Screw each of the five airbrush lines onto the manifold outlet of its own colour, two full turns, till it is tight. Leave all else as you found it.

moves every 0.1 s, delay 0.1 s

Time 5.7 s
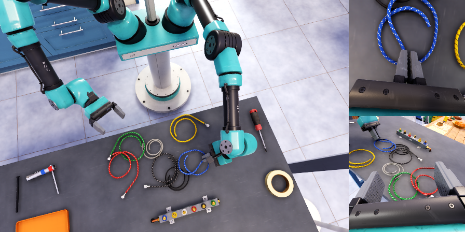C571 R438687305572520434442464427094 L531724274438577482472500596004

hold
hold
hold
hold
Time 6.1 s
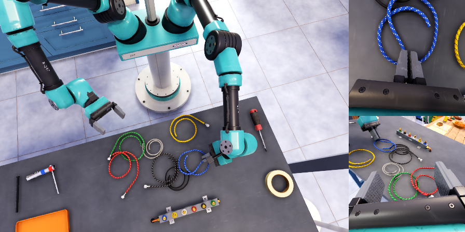C571 R438687305572520434442464427094 L531724274438577482472500596004

L502501503500498500500
L504500507500496500500
L508499514500492500500
L512499520500489500500
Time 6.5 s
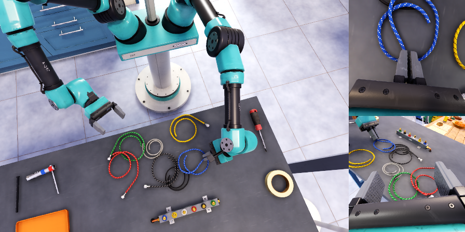C571 R438687304572520434442464427094 L533724278439576478466500594004

L516498525500487500500
L516500529501486500500
L516499530501485500500
L516500529500486500500
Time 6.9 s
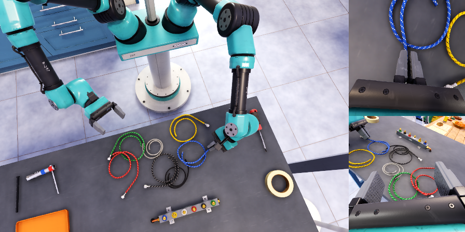C571 R438687305572519434442464427094 L540723290445576466447500585004

L515501524500489500500
L513503520501492499500
L508503512501495499500
L505503506500498500500
